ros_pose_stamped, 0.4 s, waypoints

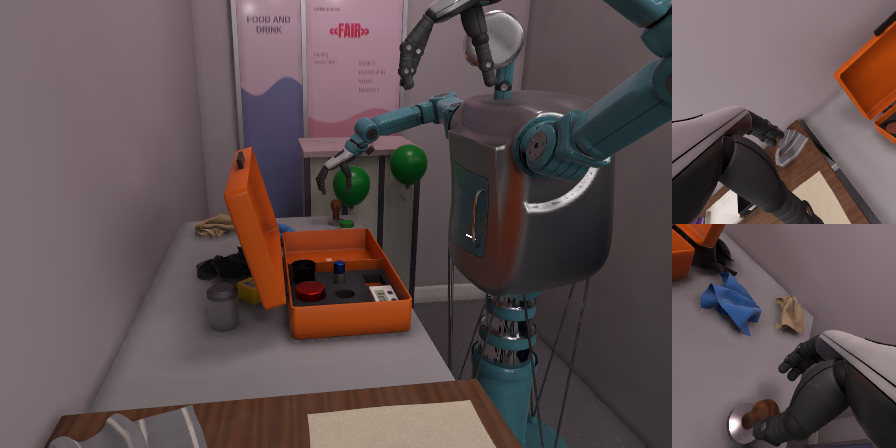R 392 -497 926, 0 0 -100, 100 -9 0, 63, tips 15 8 125, 21 85 126, 4 86 125. L 372 428 1315, 0 0 -100, -100 0 0, 96, tips 15 12 123, 21 -106 124, 4 -106 125. Base. Camera 626 1099 1340, -14 -94 -31, -99 15 0
right_pose: {position: {x: 0.3919, y: -0.4967, z: 0.9257}, orientation: {x: -0.739, y: -0.673, z: 0.000, w: 0.001}}
right_gripper: {position: 0.0629}
right_thumb: {thumb_x: 0.0150, thumb_y: 0.0076, thumb_z: 0.1248}
right_index: {index_x: 0.0213, index_y: 0.0854, index_z: 0.1256}
right_middle: {middle_x: 0.0041, middle_y: 0.0856, middle_z: 0.1252}
left_pose: {position: {x: 0.3722, y: 0.4282, z: 1.3151}, orientation: {x: 0.707, y: -0.707, z: -0.001, w: 0.001}}
left_gripper: {position: 0.0960}
left_thumb: {thumb_x: 0.0151, thumb_y: 0.0119, thumb_z: 0.1231}
left_index: {index_x: 0.0212, index_y: -0.1056, index_z: 0.1243}
left_middle: {middle_x: 0.0041, middle_y: -0.1062, middle_z: 0.1253}
base: {forward: 0.0000, left: 0.0000, turn_left: 0.000}

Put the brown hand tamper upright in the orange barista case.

right_pose: {position: {x: 0.3859, y: -0.5131, z: 0.8975}, orientation: {x: -0.739, y: -0.673, z: 0.001, w: 0.000}}
right_gripper: {position: 0.0633}
right_index: {index_x: 0.0213, index_y: 0.0864, index_z: 0.1256}
right_middle: {middle_x: 0.0042, middle_y: 0.0858, middle_z: 0.1253}
left_pose: {position: {x: 0.3721, y: 0.4277, z: 1.3155}, orientation: {x: 0.707, y: -0.707, z: 0.000, w: 0.000}}
base: {forward: 0.0000, left: 0.0003, turn_left: 0.000}
